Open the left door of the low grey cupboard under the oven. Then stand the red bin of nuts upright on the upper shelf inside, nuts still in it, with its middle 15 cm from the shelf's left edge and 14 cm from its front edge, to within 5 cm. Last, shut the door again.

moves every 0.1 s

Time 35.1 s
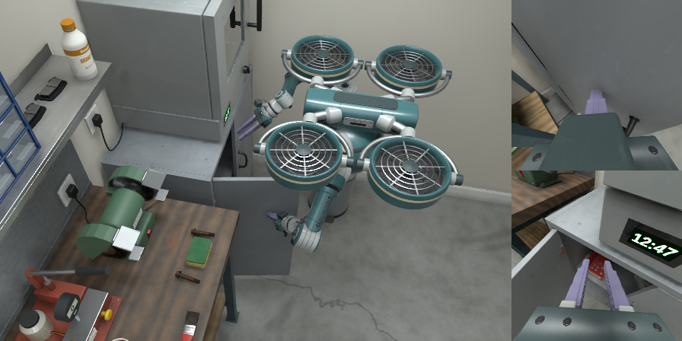C550 R479823567424561477471500596028e546790632 L509891519449555566579500561000e538816443

L497499542500498500500
L493499540500497500500e487519527
L491500539500497500500e486517529
L489500536500497500500e488515529
L487500533500496500500e490514528
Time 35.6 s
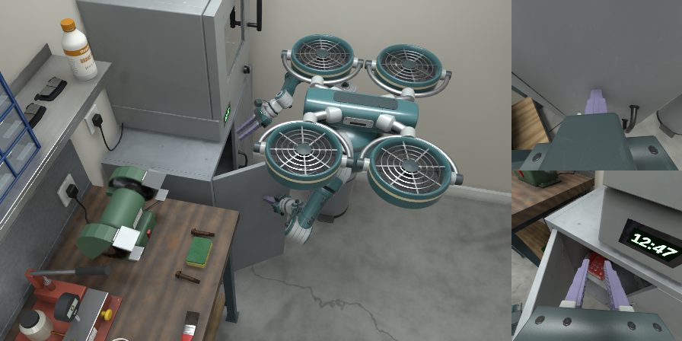C550 R478823567424561477471500596028e546790632 L506891540446555564576500565000e532826457

L484499531501496500500e490511528
L483500529501496500500
L482500527500496500500
L483500525500496500500
L482499522500496500500
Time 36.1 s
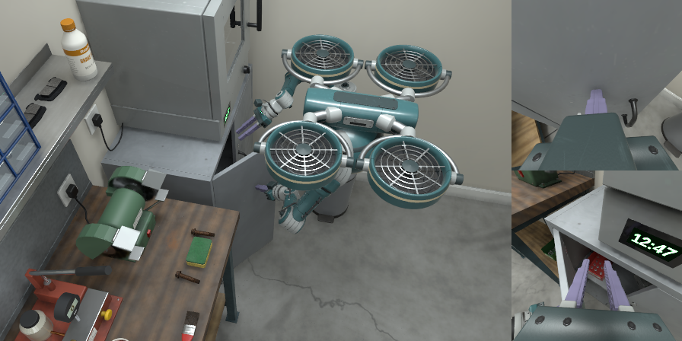C550 R478823567424561477471500596028e546790632 L497891555441555560571500570000e528831471

L481499520500496500500
L481499518500496500500
L482500516500496500500
L483500514500496500500
L483500513500496500500e495498520
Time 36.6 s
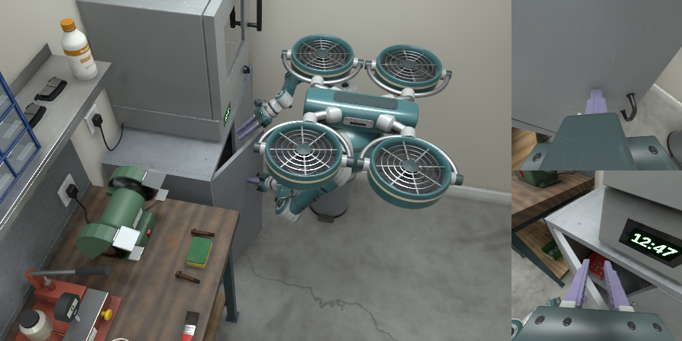C550 R479823567424561477471500596028e546790632 L487891564437554555566500575000e526832482

L483500512500496500500
L483500511500496500500
L483500510500496500500
L484500509500497500500
L484500508500497500500
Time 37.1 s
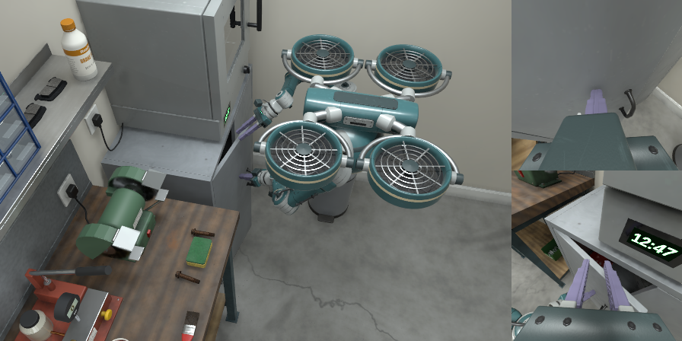C550 R479823567424561477471500596028e546790632 L479891570433554551561500579000e525831491

L484499507500496500500
L485499506500496500500
L486500505500497500500
L487500504500497500500
L490500503500497500510
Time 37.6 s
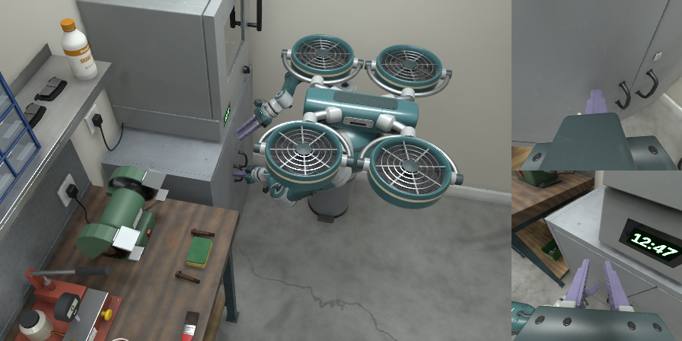C550 R479823567424561477471500596028e546790632 L471891573430554547556500583000e525830498

L504500499500498500509
L521501495500499500535e502505489
L536502490e506509482
L542502489500500500540e510510481
L537501491500500500540
